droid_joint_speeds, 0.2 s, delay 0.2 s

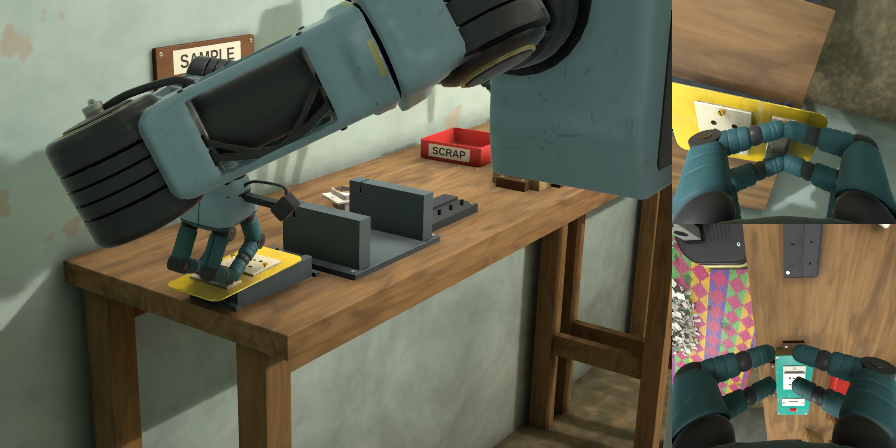R joints 104 91 -104 108 -90 89 -163, 394 -432 144, 0 0 -100, 100 0 0, 14, tips 19 -15 109, 19 15 109, -19 15 109, -19 -15 110. L joints 56 43 -73 112 -121 88 168, 439 151 26, 12 -3 -99, -23 97 -6, 0, tips 19 6 108, 19 -6 109, -19 -5 108, -19 5 108. Torso joints 673. Base. Camera -313 898 434, 59 -75 -31, -79 -62 0

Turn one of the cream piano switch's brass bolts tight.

[0.00, 0.00, 0.00, 0.00, 0.00, 0.00, 0.00, 0.88, 0.000, 0.000, 0.000, 0.000, 0.000, 0.000, 0.000, 0.000, 0.000, 0.000, 0.000, 0.000, 0.14, 0.05, -0.19, 0.09, 0.10, -0.24, -2.08, 1.00, 0.000, 0.000, 0.000, 0.000, 0.000, 0.000, 0.000, 0.000, 0.000, 0.000, 0.000, 0.000, 0.000, 0.000, 0.000, 0.00]
